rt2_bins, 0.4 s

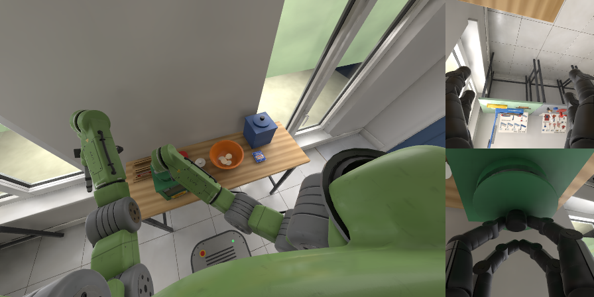R 526 139 237, 48 27 -83, -37 93 9, 22, tips 18 -23 147, 18 15 147, -18 4 146, -18 -7 146. L 521 383 318, -11 50 -86, -98 -20 1, 126, tips 18 73 147, 18 -72 147, -18 -73 147, -18 74 147. Base. Head -19 55. Camera 102 -22 870, 54 -19 -82, -33 -95 0

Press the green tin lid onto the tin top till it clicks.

0 128 127 122 128 128 128 242 128 129 127 128 128 128 128 127 127 128 128 128 128 128 128 128 128 128 0 128 128 128 128 128 128 128 128 128 128 128 128 128 128 128 128 128
